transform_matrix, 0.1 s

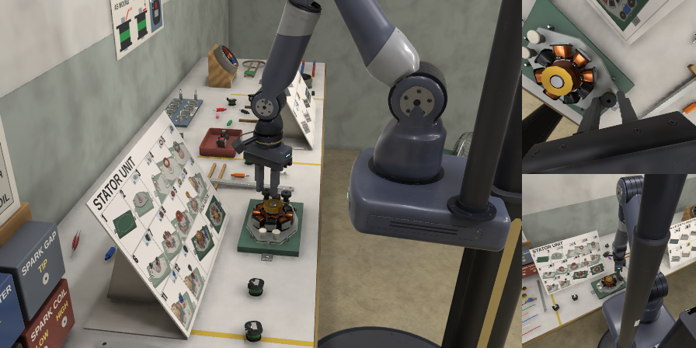R 376 -15 865, 0 0 -100, 92 -40 0, 31. Base. Camera 148 1086 1483, 19 -87 -46, -97 -22 2
matrix: 0.399 0.917 -0.003 0.376 0.917 -0.399 -0.001 -0.015 -0.002 -0.003 -1.000 0.865; gripper: 0.031
base: 0.000 0.000 0.000

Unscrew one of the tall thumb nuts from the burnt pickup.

matrix: 0.799 0.602 0.005 0.376 0.602 -0.799 0.002 -0.015 0.005 0.001 -1.000 0.865
